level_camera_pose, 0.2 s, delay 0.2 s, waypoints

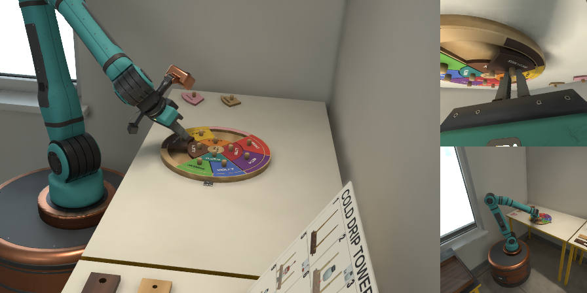R -73 639 1342, 56 75 35, -62 10 77, 13. Base. Camera 687, 2 45 89, 100 -6 0
R482660586556575535438510577013 B500500500

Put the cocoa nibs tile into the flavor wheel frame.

R481661586556575535438510577000
